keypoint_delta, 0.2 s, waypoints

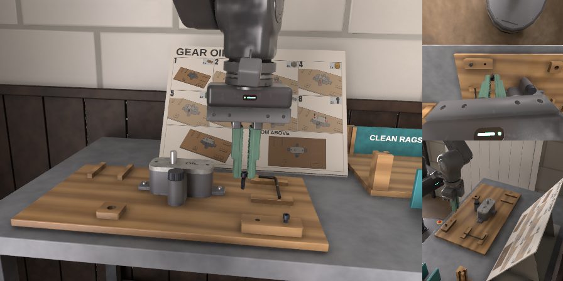R 52 172 473, 0 100 0, -100 0 2, 9. Camera 272, 1 27 96, 100 -3 0

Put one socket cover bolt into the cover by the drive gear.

R463490529490499507510499494
